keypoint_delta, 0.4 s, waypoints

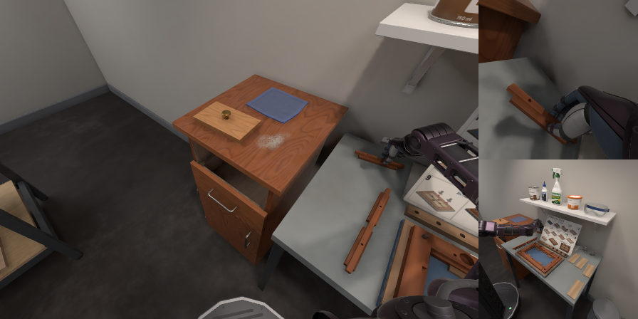R 496 492 442, 0 100 0, 48 0 88, 8, tips 12 28 105, 20 48 106, 5 48 106, -8 33 52, -18 33 47. Base. Camera 515, 0 74 67, 100 0 0

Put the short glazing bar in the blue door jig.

R493465493503500508496499494t501512497i499494498m500495498r500500497l500501498 B500500500
